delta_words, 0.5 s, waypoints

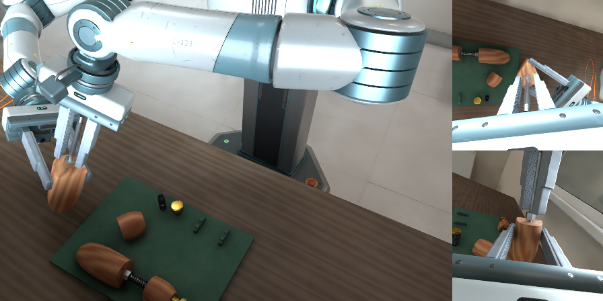R -282 561 439, 51 19 -84, -75 -38 -54, 57. L -261 507 447, -41 91 -6, -89 -38 26, 27. Base. Camera 748, 0 74 67, 100 -1 0

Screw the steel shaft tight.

R right 0 tipaway 1 close 10 L left 2 down 3 tipaway 29 ccw 64 tipleft 4 B500499500
